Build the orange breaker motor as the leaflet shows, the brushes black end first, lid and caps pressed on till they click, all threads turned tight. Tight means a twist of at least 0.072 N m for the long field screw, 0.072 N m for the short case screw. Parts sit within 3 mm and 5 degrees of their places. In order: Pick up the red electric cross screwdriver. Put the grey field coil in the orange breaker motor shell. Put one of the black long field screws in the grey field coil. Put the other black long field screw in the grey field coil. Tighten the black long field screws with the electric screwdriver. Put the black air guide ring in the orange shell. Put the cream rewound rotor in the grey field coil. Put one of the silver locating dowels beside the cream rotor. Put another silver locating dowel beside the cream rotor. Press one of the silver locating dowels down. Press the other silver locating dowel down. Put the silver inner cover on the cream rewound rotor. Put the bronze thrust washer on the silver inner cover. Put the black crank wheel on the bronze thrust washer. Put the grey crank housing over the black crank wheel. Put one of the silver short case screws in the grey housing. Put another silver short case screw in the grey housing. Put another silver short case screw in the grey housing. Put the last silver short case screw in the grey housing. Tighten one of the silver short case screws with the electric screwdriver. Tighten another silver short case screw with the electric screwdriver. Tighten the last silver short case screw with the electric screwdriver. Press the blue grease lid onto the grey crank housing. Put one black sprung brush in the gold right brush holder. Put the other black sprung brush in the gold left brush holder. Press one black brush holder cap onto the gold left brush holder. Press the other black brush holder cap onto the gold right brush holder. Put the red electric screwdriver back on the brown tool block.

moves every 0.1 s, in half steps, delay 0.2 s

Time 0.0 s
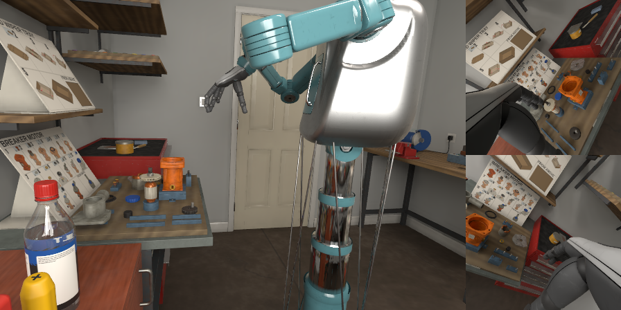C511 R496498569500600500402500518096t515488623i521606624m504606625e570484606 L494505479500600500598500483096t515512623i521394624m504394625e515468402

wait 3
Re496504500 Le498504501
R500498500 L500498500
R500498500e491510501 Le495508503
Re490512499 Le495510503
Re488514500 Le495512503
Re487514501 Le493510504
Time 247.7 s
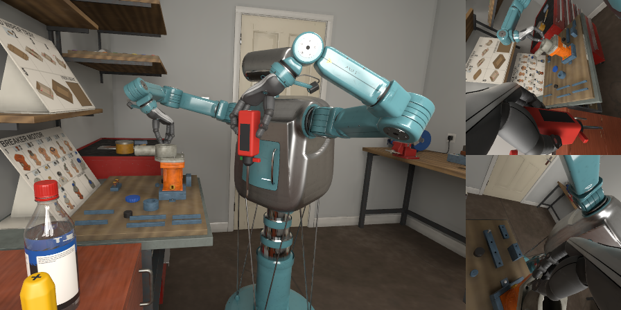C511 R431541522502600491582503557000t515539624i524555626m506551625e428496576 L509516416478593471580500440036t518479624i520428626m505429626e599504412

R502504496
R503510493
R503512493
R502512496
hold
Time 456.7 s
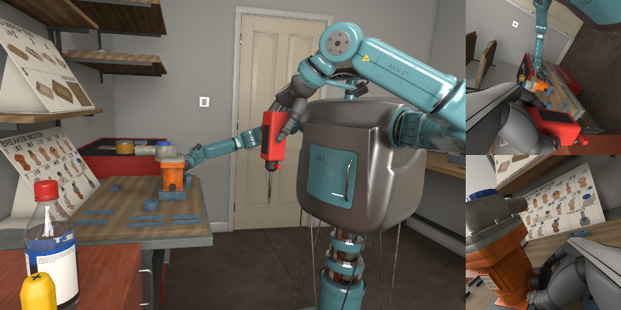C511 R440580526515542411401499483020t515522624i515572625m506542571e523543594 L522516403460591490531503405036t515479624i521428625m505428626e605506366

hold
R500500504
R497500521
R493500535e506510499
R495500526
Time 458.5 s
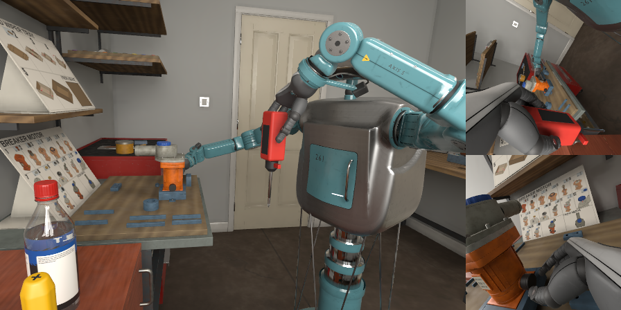C511 R439580531515542411401499483010t516529624i516566625m506543574e524545594 L522516403460591490531503405036t515479624i521428625m505428626e605506366

Rt500504500i500496500
Rt499504500i500496500
Rt499504500i500496500
Rt499504500i500496500
Rt500504500i500496500
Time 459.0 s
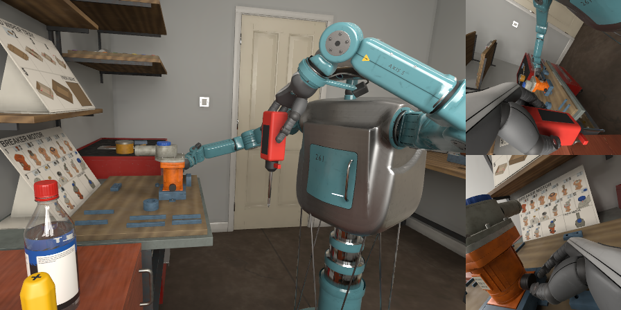C511 R439580531515543411401499483002t515535624i516561625m506543574e524545594 L522516403460591490531503405036t515479624i521428625m505428626e605506366

Rt500504500i500496500
Rt500504500i500495500
Rt500504500i501495500
Ri501495500
Rt501505498i501495498
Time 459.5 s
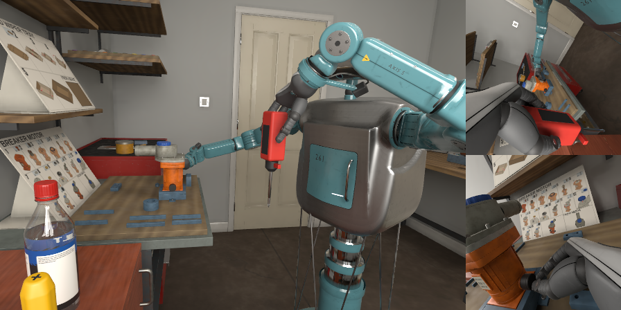C511 R439580531515542411401499483000t515541624i516555626m506543574e524545594 L522516403460591490531503405036t515479624i521428625m505428626e605506366

Rt501511496i502490496m500500498
Rt500506498i500495498m500500497
Rt500505499i500496499m500500497
Rm500500497
Rm500500497
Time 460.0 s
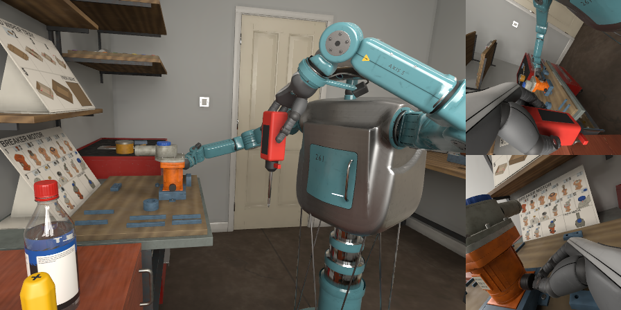C511 R439580531515542411401499483000t515542624i516553626m506544571e524545594 L522516403460591490531503405036t515479624i521428625m505428626e605506366

hold
Rt501504498
hold
Ri501496498
R501502502i501496499
Ri501497499
hold
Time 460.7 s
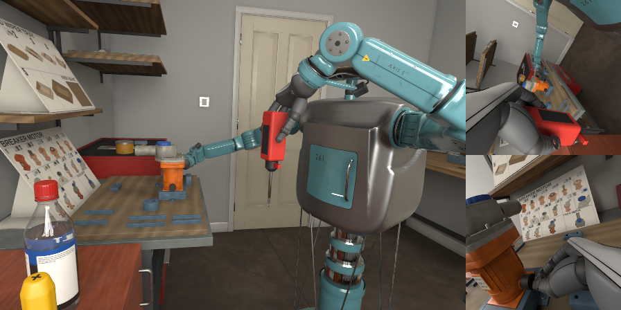C511 R439580531515543411401499483000t515542624i517553626m506544568e524545594 L522516403460591490531503405036t515479624i521428625m505428626e605506366

Rt500503499
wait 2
R502500492
R502500485
R503500482
R505500478
R508500474t501509497i501492497
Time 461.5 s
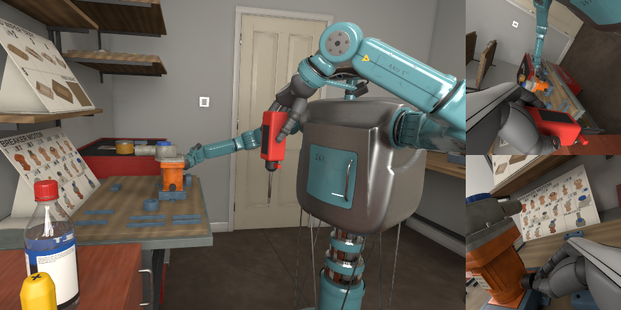C511 R439580530515543411401499484000t515542624i517553626m506544568e524545594 L522516404460591490531503405036t515479624i521428625m505428626e605506366

R508500471t502515494i502487494m500501498
R508500471t503517494i503485494m500500497
hold
R511500472m500500497
hold
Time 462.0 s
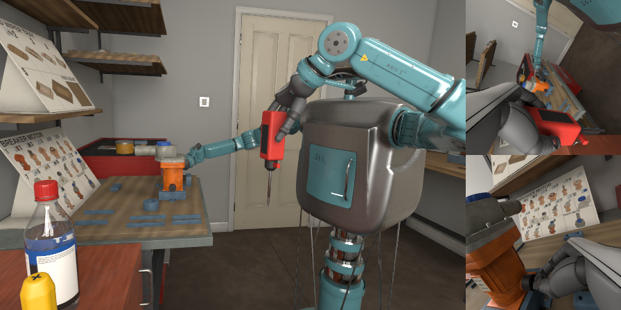C511 R439580530513543411401499485000t514542624i518551625m506544566e524544594 L522516404460591490531503405036t515479624i521428625m505428626e605506366

R513496471t503517494i500486494m500501498
R510496486
R507498503m500501499
R500502523e501514494
R494502536t503515494i503486494e503516493
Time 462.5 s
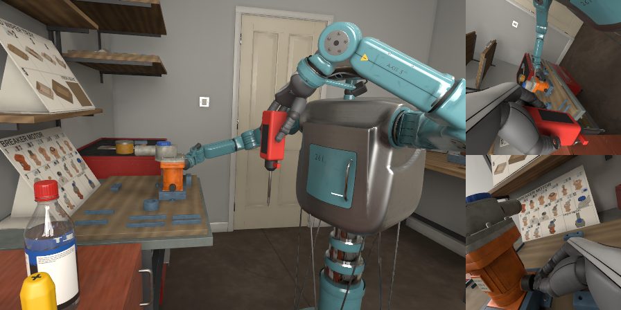C511 R439580530514543411401499484000t513543624i517552625m506545563e524545594 L522516404460591490531503405036t515479624i521428625m505428626e605506366

R496502531t503508497i502493497m500501497e501510494
Rt502502498i500498499m500500499
Ri499499499m500499502
Rm500498505
R504496502t501502499m500500502
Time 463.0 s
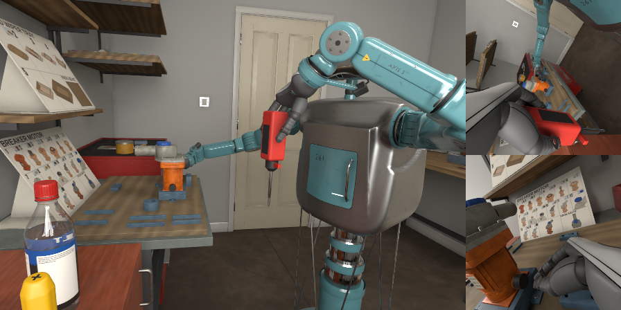C511 R439580535515542411401499483000t514542624i518553626m506546561e524547593 L522516403460591490531504405036t515479624i521428625m505428626e605506366

R526480515506498501500t500492502i499508502m500499504
R552462527514496503500t500473503i498526503m500500506e546462556
R565452528518494506500t500461501i498537501m500498508e559462558
R568452526518494506500t501466499i499532499m500500506e563472548
R569452528519494507500t501480498m500499503e568490538
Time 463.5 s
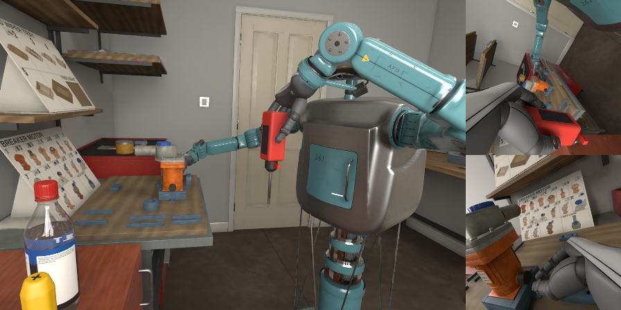C511 R446575539516548414402499481012t514528626i516568628m506544569e533541602 L522516403460591490531504405036t515479624i521428625m505428626e605506366

R578446534519492507500i500506498m500501502e574500532
R584440540521492508500t500498499
R586438541523494507500
R582440538521494508500
R576446535520492506500i500499500
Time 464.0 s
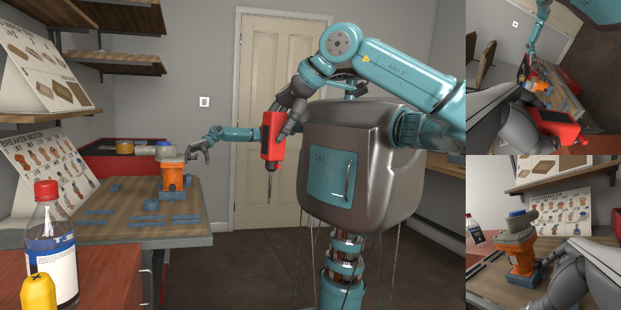C511 R466561548516565426403496475051t515502624i515592626m506544574e552539611 L522516403460591491531504405036t515479624i521428625m505428626e605506366

R566456530517494504500t500501500
R552464524514494503500t500501501
R539474518508496502500
R521486511
hold
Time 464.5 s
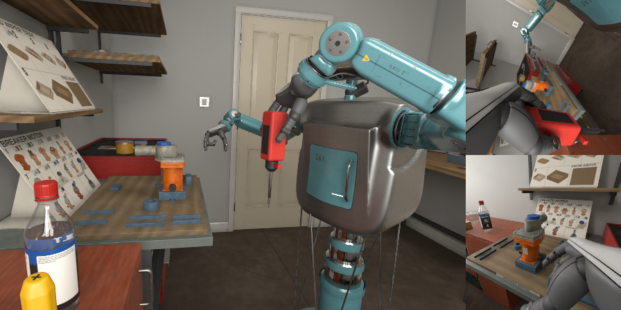C511 R483549556515577438405495470050t515502624i516591626m506544574e564540612 L522516403460591490531504405036t515479624i521428625m505428626e605506366

R500500500500498500500
hold
Lt503473492
B500502499
B498507491
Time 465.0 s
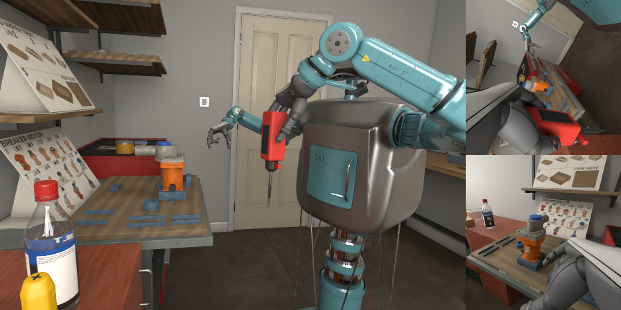C511 R485548557515578439405495469050t515503625i516591626m506544574e565540612 L522516403460591490531503405036t515479624i521428625m505428626e605506366

B496515478
B494525464
B492534452
B491541443
B490546436
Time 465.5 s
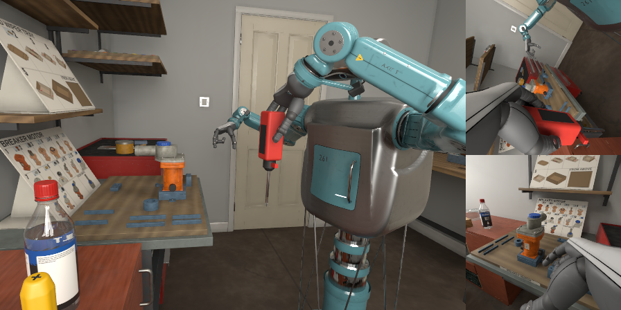C511 R496548561510577438403495477049t515503625i516591626m506544574e584540609 L520516405460591494523503403036t516479624i521428625m505428626e598506359

B490549431
B490551428
B490551429
B490548433
B491543439
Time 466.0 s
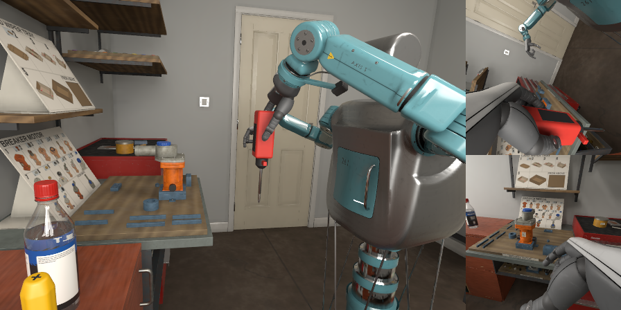C511 R534548568494577437400494503049t515503625i516591626m506544574e632540590 L517516411460591504497503400036t516479624i521428625m505428626e579506346

B492537446
B494530457
B495522469
B497512483
B499505492
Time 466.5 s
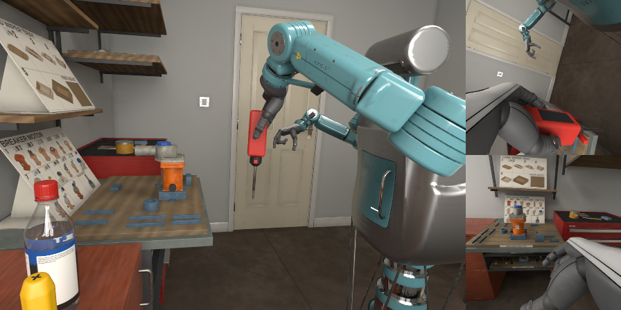C511 R563548566481578440403494524049t515503625i516591626m506544574e662540570 L514516415461591513476504403036t516479624i521428625m505428626e564506340

B500509487
B501520471
B502532454
B502541443
B503544438
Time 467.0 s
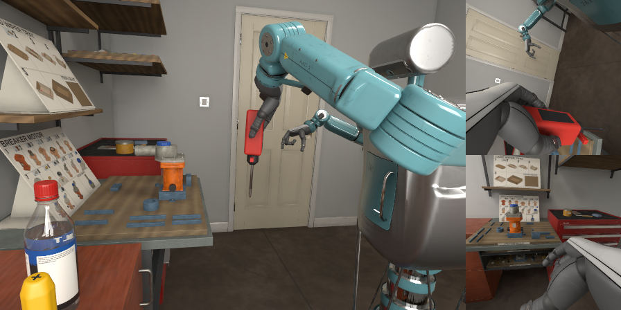C511 R573548564476577441405495532049t515503625i516591626m506544574e672540558 L512516419462591516468503405036t516479624i521428625m505428626e553506339

B503543438
B502539445
B501531456
R501500502 B501520472
B501507489
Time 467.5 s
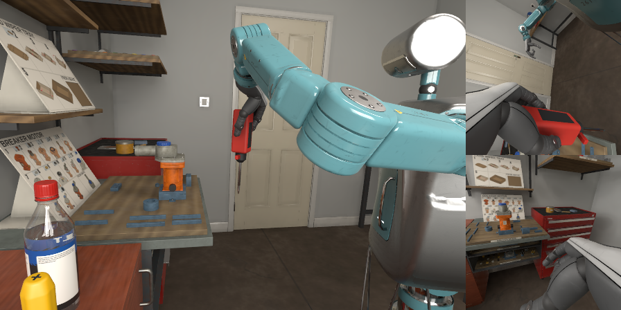C511 R597548553463578449415494552049t515503625i516591626m506544574e692540527 L505516425467591524448504415036t516479624i521428625m505428626e528506338

hold
hold
hold
hold
hold
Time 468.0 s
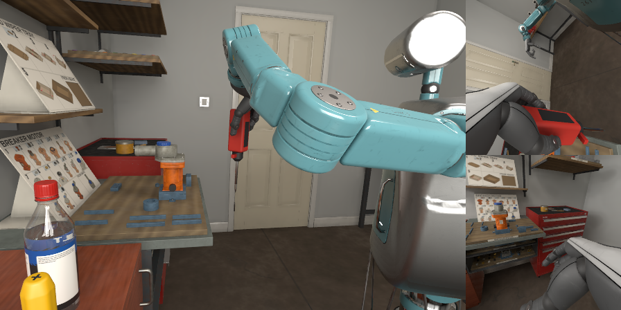C511 R601548552462577450417495555049t515503625i516591626m506544574e694540524 L504516427468591525445503416036t516479624i521428625m505428626e526506339

hold
hold
hold
L492498465500484500500
L482496429500468500500
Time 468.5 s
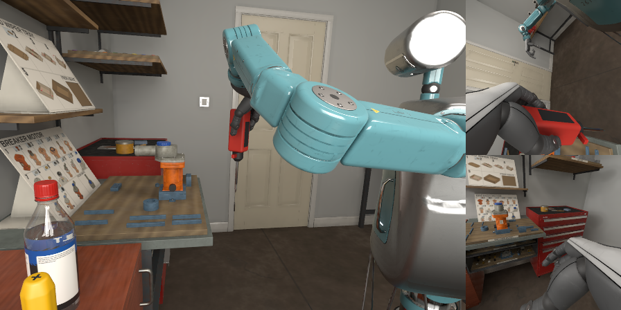C511 R601548552462578450417495555049t515503625i516591626m506544574e694540524 L504516427468591525445503416036t516479624i521428625m505428626e526506339

L476496404500460500500
L475496398500456500500
L474496396500454500500
L472496397500454500500
L471496396500454500500e554498436
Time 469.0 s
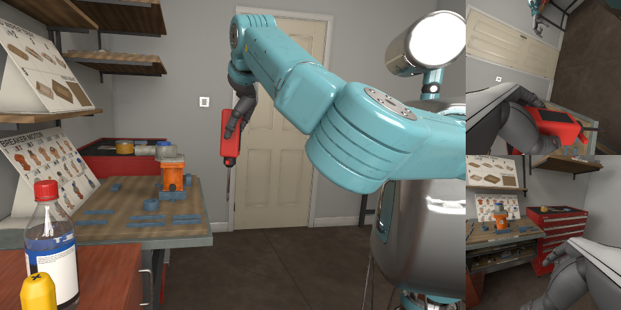C511 R601548552462577450417495555049t515503625i516591626m506544574e694540524 L497516403461591512478504402036t516479624i521428625m505428626e536507320

L471496396500454500500
L474496396499452498500
L472496397499452498500
L471496396498454501500t501473492m500506499
L471496396498454501500
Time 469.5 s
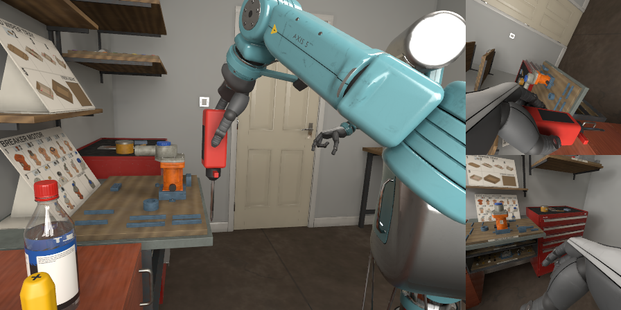C511 R601548552462577450417495555049t515503625i516591626m506544574e694540524 L489515374460592495522504403036t516479624i521428625m505428626e550508306

L471496396500454500500
L469496397500454500500
L469496397498454501500
L469496397498452501500
L469496397498452501500
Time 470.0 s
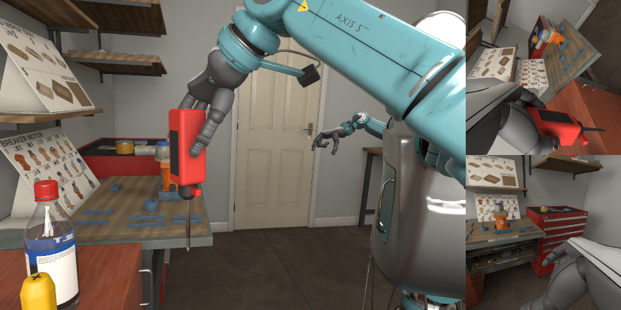C511 R601548552462578450417495555049t515503625i516591626m506544574e694540524 L481515345466591478561504421036t515479624i521428625m505428626e559509300

L466498396500454500500
L460502400500454500500
L449510407498452501500
L435520418497452499500
L424528427497454499500e456496527
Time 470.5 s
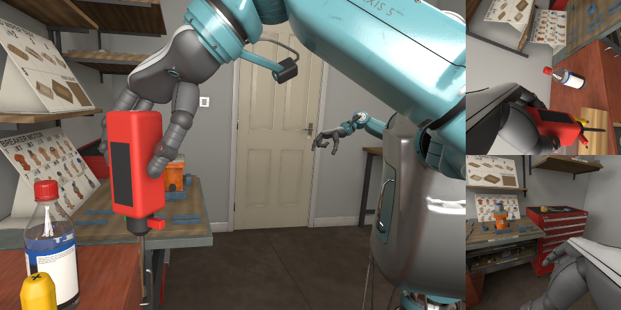C511 R601548552462578450417495555049t515503625i516591626m506544574e693540524 L472516317479592466589504454036t515479624i521428625m505428626e559509300

L418534440498456501500e448492534
L420534451499460503500t503474492m500508498
L429534461498468501500
L443534472498474501500
L464534484498484501500
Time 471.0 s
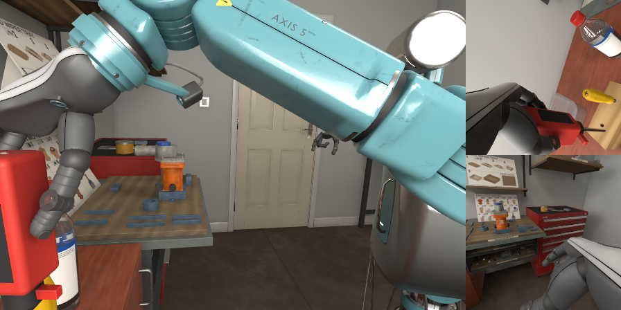C511 R601548552462578450417495555049t515503625i516591626m506544574e694540524 L452525300494592461600503491036t515479624i521428625m505428626e545508310

L483534496
L496520500
L499506503
hold
hold
